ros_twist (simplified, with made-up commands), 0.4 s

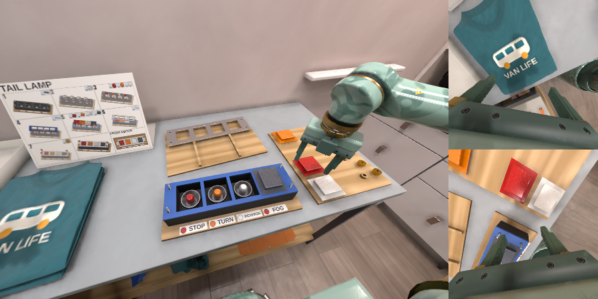R 402 -329 915, 1 0 -100, -77 -64 -1, 70. L 425 445 993, 0 0 -100, -66 -75 0, 110. Base. Head -14 46. Camera 202 -20 1245, 68 -17 -72, -25 -97 0

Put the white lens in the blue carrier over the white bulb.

right_twist: {linear: {x: -0.049, y: -0.145, z: -0.007}, angular: {x: 0.01, y: 0.02, z: -1.15}}
right_gripper: {position: 0.070}
left_twist: {linear: {x: 0.000, y: 0.000, z: 0.000}, angular: {x: 0.00, y: 0.00, z: 0.00}}
left_gripper: {position: 0.110}
cmd_vel: {linear: {x: 0.000, y: 0.000}, angular: {z: 0.000}}
head: {pan: 0.00, tilt: 0.00}
